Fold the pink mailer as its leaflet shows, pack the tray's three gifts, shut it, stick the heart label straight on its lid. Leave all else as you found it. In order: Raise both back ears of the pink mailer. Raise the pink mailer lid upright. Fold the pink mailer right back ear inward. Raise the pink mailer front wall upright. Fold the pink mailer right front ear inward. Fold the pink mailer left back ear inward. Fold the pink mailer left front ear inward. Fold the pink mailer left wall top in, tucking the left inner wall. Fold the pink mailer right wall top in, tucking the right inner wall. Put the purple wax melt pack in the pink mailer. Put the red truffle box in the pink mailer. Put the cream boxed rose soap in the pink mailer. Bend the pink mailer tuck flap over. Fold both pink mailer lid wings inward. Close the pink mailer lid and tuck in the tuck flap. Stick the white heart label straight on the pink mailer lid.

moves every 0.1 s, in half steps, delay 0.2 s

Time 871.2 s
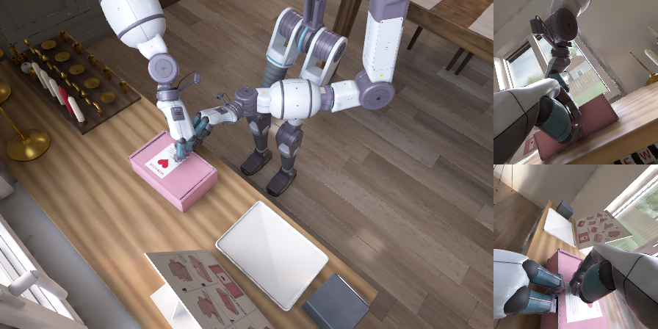C556 R463712404489598482542488410000t519552652i529563654m506563654e406585506 L468723420446556437536583543016t521460653i530424655m506424654e621699471

R453480480t504508498i500493498m500497499
R414476466501500502500t503500500i501499499m501500500
R390490457t502499500i501500500m500501500
R395508458
R430522469m500499500
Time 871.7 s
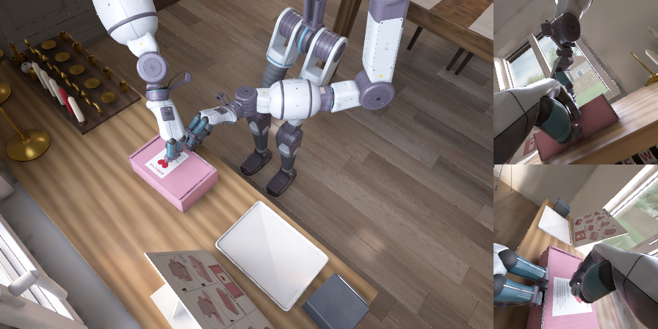C556 R454708401488598483542489410000t519551652i530563655m506563654e407580506 L468722419446556437536583542016t521460653i530424655m506424654e621699471

R471528484m500499500
R497522499
R505514509t502503499i500497499m500498499
R513514521t502504499i500496499
R526516531
